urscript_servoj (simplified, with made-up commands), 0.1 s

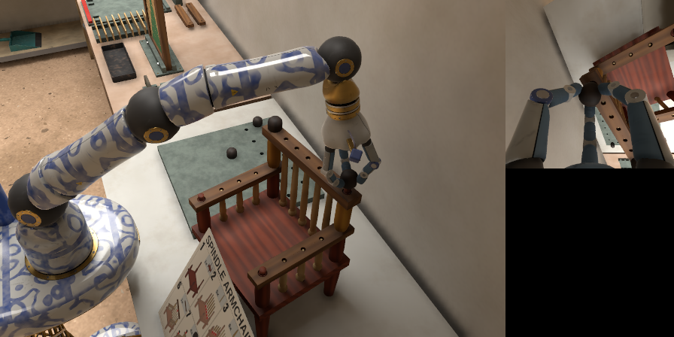R joints 24 46 19 37 -20 89 -145, 647 -215 417, 14 -15 -98, -66 73 -21, 29, tips 0 -22 146, 19 12 146, -19 11 146. Torso joints 589. Base. Camera 228 -773 1064, 26 68 -68, 93 -37 -1
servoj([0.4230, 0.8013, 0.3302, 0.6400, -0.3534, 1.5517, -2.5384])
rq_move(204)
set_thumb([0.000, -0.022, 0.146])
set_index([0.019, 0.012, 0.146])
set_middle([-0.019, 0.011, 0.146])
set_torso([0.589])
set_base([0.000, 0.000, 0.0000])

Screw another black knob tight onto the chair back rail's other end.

servoj([0.4268, 0.7808, 0.3281, 0.6967, -0.3570, 1.5092, -2.5260])
rq_move(230)
set_thumb([0.000, -0.013, 0.143])
set_index([0.008, 0.005, 0.141])
set_middle([-0.009, 0.006, 0.141])
set_base([0.000, 0.000, 0.0002])
